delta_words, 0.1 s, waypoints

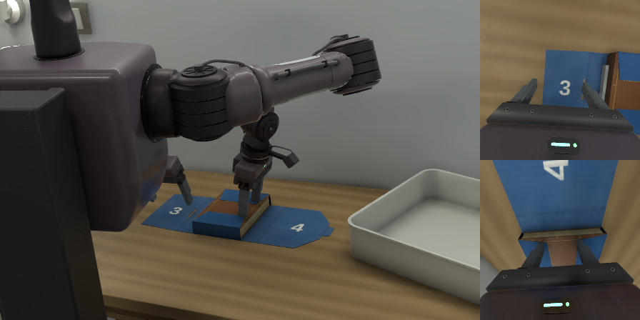R -46 758 1523, -18 98 9, -41 1 -91, 65. L -237 768 1612, 18 94 30, 91 -4 -41, 90. Base. Camera 802, -3 39 92, 100 9 0

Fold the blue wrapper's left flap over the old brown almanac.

R left 1 down 5 near 2 tipaway 0 close 1 L right 2 down 18 tipaway 0 B500500500
